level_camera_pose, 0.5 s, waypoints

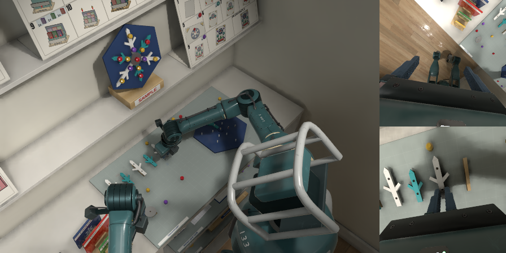R -114 1323 942, -19 96 19, 69 0 72, 12. L -155 966 423, 0 100 0, 27 0 96, 110. Base. Camera 1354, -1 77 64, 100 1 0
R472831486481596519569500572012 L461741356500600500527500596110 B500500500

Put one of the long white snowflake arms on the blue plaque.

R477823489479596517562500579000
